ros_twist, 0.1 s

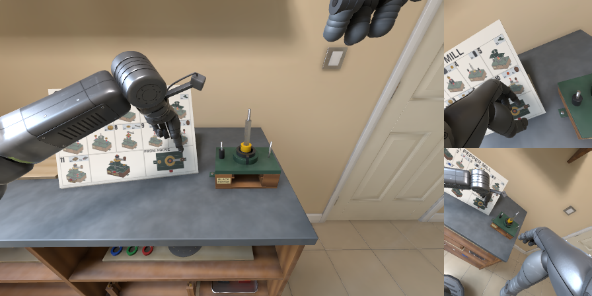R 303 -88 386, -3 0 -100, 100 0 -3, 96, tips 15 -12 123, 21 106 124, 4 106 125, -13 107 122, -28 104 102. L 628 123 131, 4 -17 -98, -96 -28 1, 16, tips 15 -25 124, 15 -69 125, 6 -43 74, -10 -40 66, -22 -39 59. Base. Head 0 17. Camera 216 0 367, 86 0 -52, 0 -100 0

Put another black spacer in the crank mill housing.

right_twist: {linear: {x: 0.000, y: 0.000, z: 0.000}, angular: {x: 0.00, y: 0.00, z: 0.00}}
right_gripper: {position: 0.096}
right_thumb: {thumb_x: 0.000, thumb_y: 0.000, thumb_z: 0.000}
right_index: {index_x: 0.000, index_y: 0.000, index_z: 0.000}
right_middle: {middle_x: 0.000, middle_y: 0.000, middle_z: 0.000}
right_ring: {ring_x: 0.000, ring_y: 0.000, ring_z: 0.000}
right_little: {little_x: 0.000, little_y: 0.000, little_z: 0.000}
left_twist: {linear: {x: -0.038, y: 0.230, z: 0.021}, angular: {x: -0.02, y: -0.01, z: 0.69}}
left_gripper: {position: 0.016}
left_thumb: {thumb_x: 0.000, thumb_y: 0.000, thumb_z: 0.000}
left_index: {index_x: 0.000, index_y: 0.000, index_z: 0.000}
left_middle: {middle_x: 0.000, middle_y: 0.000, middle_z: 0.000}
left_ring: {ring_x: 0.000, ring_y: 0.000, ring_z: 0.000}
left_little: {little_x: 0.000, little_y: 0.000, little_z: 0.000}
cmd_vel: {linear: {x: 0.000, y: 0.000}, angular: {z: 0.00}}
head: {pan: 0.00, tilt: 0.00}
